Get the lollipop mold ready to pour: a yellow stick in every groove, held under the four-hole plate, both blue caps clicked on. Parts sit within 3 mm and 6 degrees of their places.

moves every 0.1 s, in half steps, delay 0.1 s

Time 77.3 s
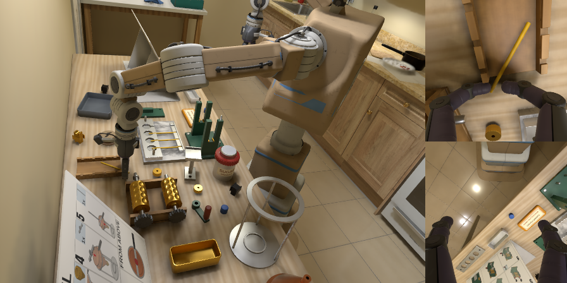C537 R551606529500600500447500415126t500426646i500574647e581519572 L461666420500600500481500598014t500515630i500485631e497563396

L495496527500488500500
L496496529500490500500
L495496527500492500500
L495496527500494500500
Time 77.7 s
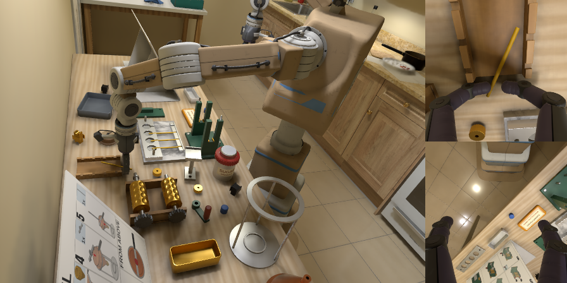C537 R551606529500600500447500415126t500426646i500574647e581519572 L459666425500600500473500596014t500515630i500485631e495563400

L497496521
L498496517
hold
hold
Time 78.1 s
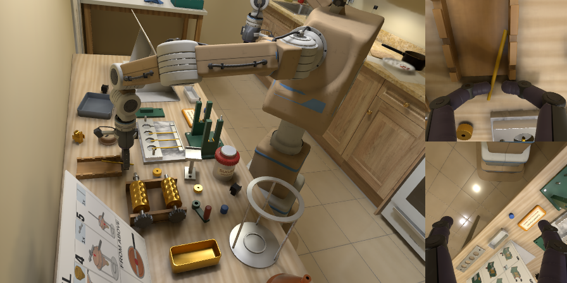C537 R551606529500600500447500415126t500426646i500574647e581519572 L458666429500600500471500596014t500515630i500485631e494564403

hold
hold
L504496498500510500500
L508496497500520500500
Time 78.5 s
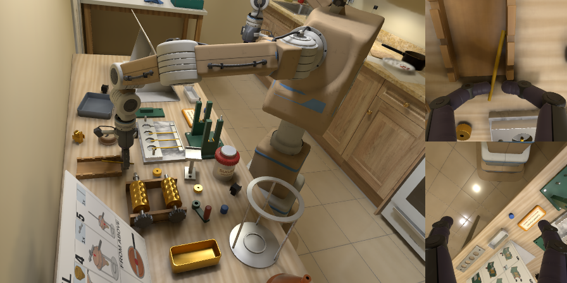C537 R551606529500600500447500415126t500426646i500574647e581519572 L458666429500600500471500596014t500515630i500485631e494564403

L510496495499526502500
L510494495499524502500
L505494497500516500500
L504496498
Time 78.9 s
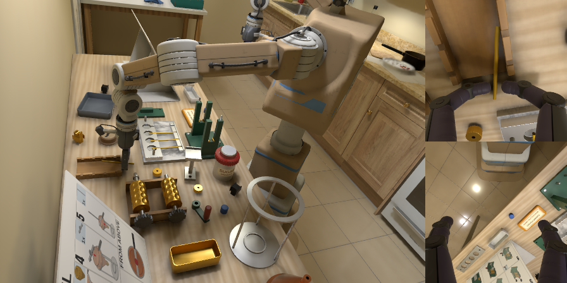C537 R551606529500600500447500415126t500426646i500574647e581519572 L459666428500600500488500599014t500515630i500485631e495563402

hold
Lt500494500i500505500
hold
Li500505500
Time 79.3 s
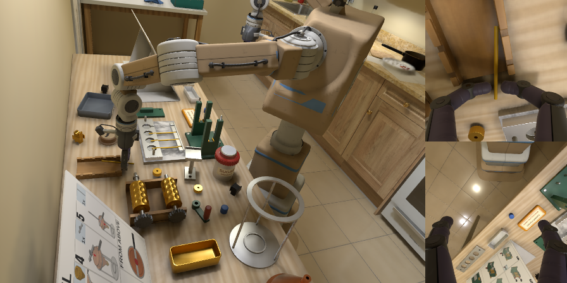C537 R551606529500600500447500415126t500426646i500574647e581519572 L459666428500600500489500599007t500511630i500488631e495563402

Lt500496500i500505500
Lt500497500i500505500
Lt500497500i500505500
Lt500500499i500501499
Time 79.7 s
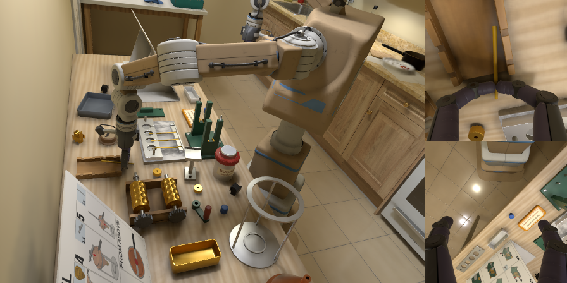C537 R551606529500600500447500415126t500426646i500574647e581519572 L459666428500600500489500599000t500508631i500492631e495563402

Lt500498498i500504497
Lt500498497i500505496
Lt500497498i500505497
hold
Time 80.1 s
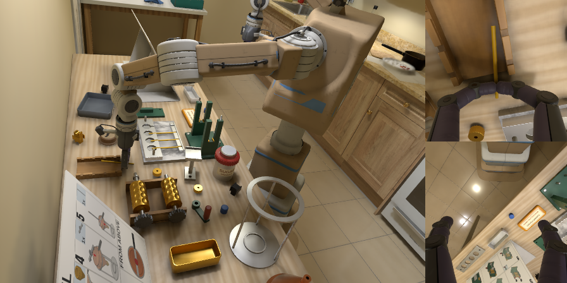C537 R551606529500600500447500415126t500426646i500574647e581519572 L459666428500600500489500599000t500507629i500494630e495563402

hold
L503488500
L504480498
L504476498
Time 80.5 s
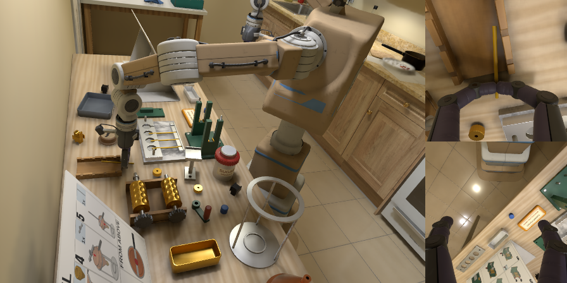C537 R551606529500600500447500415126t500426646i500574647e581519572 L459665428500600500489500599000t500507629i500494630e495563402

L504478498
L504476498
L504474501
L504482501
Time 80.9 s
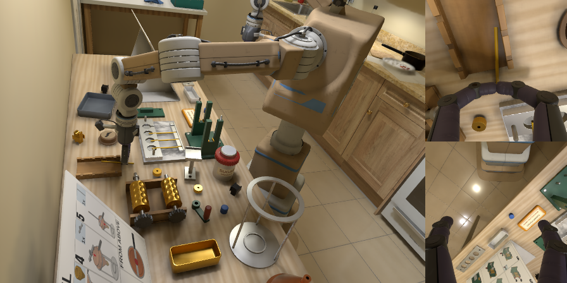C537 R551606529500600500447500415126t500426646i500574647e581519572 L460660427500600500489500599000t500507629i500494630e495560399

hold
Lt500499500i500502500
hold
Li500502499
L502500501t500501499i500500499
L502506504t500505500i500495500
